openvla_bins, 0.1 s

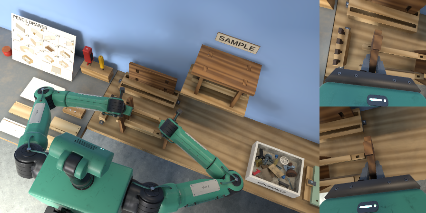R 62 112 1538, 9 6 99, 93 35 -10, 18. L -187 19 1573, 13 10 99, 94 32 -15, 18. Base. Camera 1541, 9 -47 -88

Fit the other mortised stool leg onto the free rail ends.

123 126 128 127 127 129 0 128 128 128 128 128 128 0 128 128 128
